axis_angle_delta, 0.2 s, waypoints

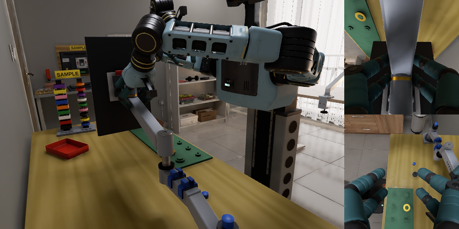R 380 34 1158, -3 65 -76, 100 4 0, 48, tips 19 -32 131, 19 32 131, -19 32 131, -19 -32 131. L 574 40 1044, 0 -64 -77, 100 0 0, 25, tips 19 20 129, 19 -21 130, -19 -22 130, -19 21 130. Base. Camera 794 665 1180, -47 -84 -27, -87 49 -4

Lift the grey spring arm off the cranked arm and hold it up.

right position: -0.1 0.0 0.0; rotation: -0.55 -0.27 0.79 0.5; gripper: 4.8; thumb: 0.0 0.0 -0.1; index: 0.0 0.0 0.0; middle: 0.0 0.0 0.0; ring: 0.0 0.0 0.0
left position: -0.1 0.3 1.9; rotation: -0.84 -0.41 -0.36 0.6; gripper: 1.0; thumb: 0.0 -2.8 -1.4; index: 0.0 4.2 -2.7; middle: 0.0 4.3 -2.8; ring: 0.0 -4.3 -2.8
base: 0.0 0.0 0.0
